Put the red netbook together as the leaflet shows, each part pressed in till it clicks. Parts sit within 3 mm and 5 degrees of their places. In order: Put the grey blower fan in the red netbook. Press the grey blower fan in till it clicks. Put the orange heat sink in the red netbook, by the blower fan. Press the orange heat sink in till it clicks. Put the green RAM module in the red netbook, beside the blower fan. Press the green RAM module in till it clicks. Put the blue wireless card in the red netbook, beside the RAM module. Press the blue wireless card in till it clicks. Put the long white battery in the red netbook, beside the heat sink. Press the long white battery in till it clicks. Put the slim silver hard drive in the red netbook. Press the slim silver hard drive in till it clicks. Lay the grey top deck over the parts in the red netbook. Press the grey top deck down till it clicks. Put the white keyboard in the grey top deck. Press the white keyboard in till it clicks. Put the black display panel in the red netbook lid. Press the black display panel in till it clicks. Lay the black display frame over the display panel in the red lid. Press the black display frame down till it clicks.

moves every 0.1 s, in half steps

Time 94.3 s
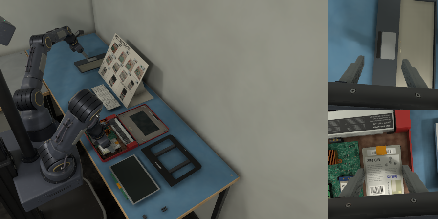C544 R448790472530593521557500418069e445670418 L377785672539588526557499418069e345710582

R500514498
R500514498
R498510498
R498506498
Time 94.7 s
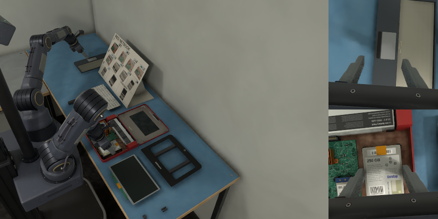C544 R448793472530593521556500417069e449672421 L377785672539588526557499418069e345710582

R500502498500500500510
R500500498500500500506
hold
hold
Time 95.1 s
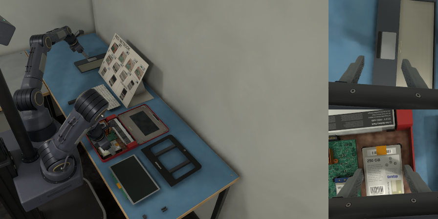C544 R448793472530593521557500418075e449673422 L377785672539588526557499418069e345710582

hold
R500492498
R500484498
R500484498
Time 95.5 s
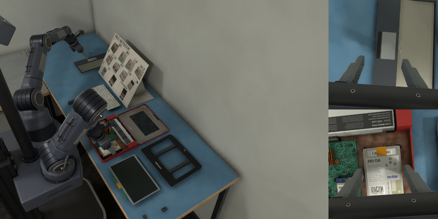C544 R449792472530593521557500418075e447671420 L377785672539588526557499418069e345710582

R500488498
hold
hold
R500498498
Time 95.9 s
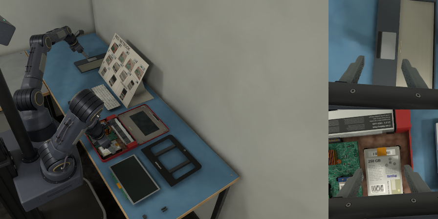C544 R449790472530593521557500418075e446671419 L377785672539588526557499418069e345710582

R500498498500500500469
hold
hold
hold
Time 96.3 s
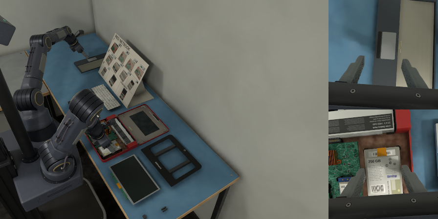C544 R449790472530593521557500418059e446670419 L377785672539588526557499418069e345710582

hold
hold
R498504498
R498510498
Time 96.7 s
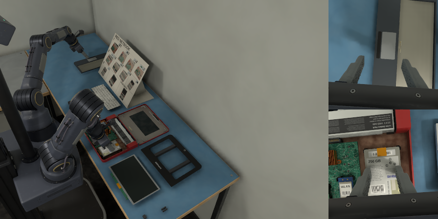C544 R449790472530593521557500417044e446671419 L377785672539588526557499418069e345710582

R500514498
R502516498
R502522498
R504526500
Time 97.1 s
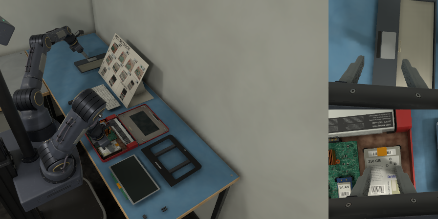C544 R449791472531593521557500418044e448671421 L377784672539588526557499418069e345710582

R504528500
L502498498
hold
hold
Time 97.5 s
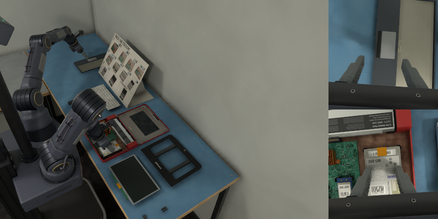C544 R449791472531593521557500418044e448672421 L377785672539588526557499418069e345710582

R502512498 L506508496
R500498498 L512520497500498502500
R500484498 L516530497
R498472498 L514532499
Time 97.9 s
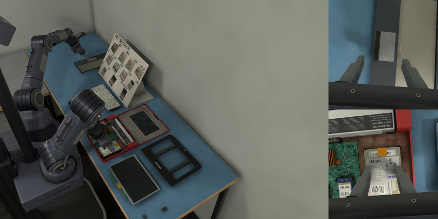C544 R449790473530593520557500418044e446671419 L379789672538589526557500418069e347712583

R496478496 L510528501
L508516501
L506508500
hold
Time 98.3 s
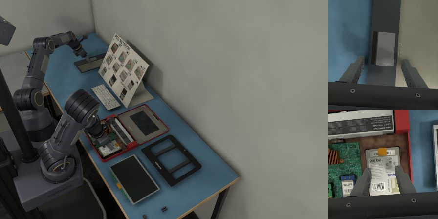C544 R449788472530593521557500418044e443669416 L381794673538589526557500418069e348715584

R500500498 L498498498
L498498496500500500475
hold
hold
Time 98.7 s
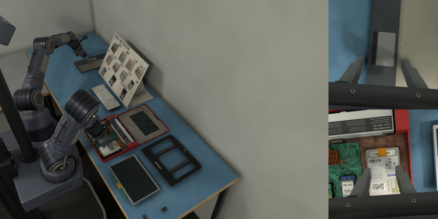C544 R449788472530593521557500418044e443669416 L381794673538589526557500418068e348715584

hold
hold
hold
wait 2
R502484498500498500500 L494478498
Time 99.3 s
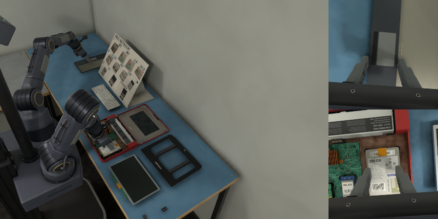C544 R449788472530593521557500418044e443669416 L381794673538589526557500418054e348715584

R504470496500494500540 L486460499
R504468494500490500540 L454452500500498500500
R509474491500486500540 L422458500500494500500
R512472479500478500540 L408466495500492498500
